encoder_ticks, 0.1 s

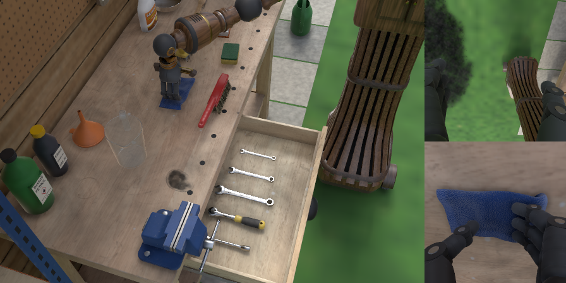R joints 36 52 47 34 -102 -39, 467 -726 199, -15 -1 -99, 98 9 -15, 46, tips 0 -32 145, 23 31 147, 0 31 147, -23 32 147. L joints -10 141 120 -47 58 -68, 435 370 454, 0 0 -100, 0 -100 0, 126, tips 0 76 145, 23 -74 147, 0 -74 147, -23 -74 147. Torso joints 791. Camera 1517 -175 1350, -58 -23 -78, -32 95 -5
2460,2641,2577,2437,889,1603,46,0,-32,145,23,31,147,0,31,147,-23,32,147,1936,3655,3418,1514,2703,1274,126,0,76,145,23,-74,147,0,-74,147,-23,-74,147,791

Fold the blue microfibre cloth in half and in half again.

2402,2670,2629,2521,913,1636,39,0,-31,145,23,29,147,0,29,147,-23,30,147,1934,3656,3417,1515,2702,1274,126,0,76,145,23,-74,147,0,-74,147,-23,-74,147,791
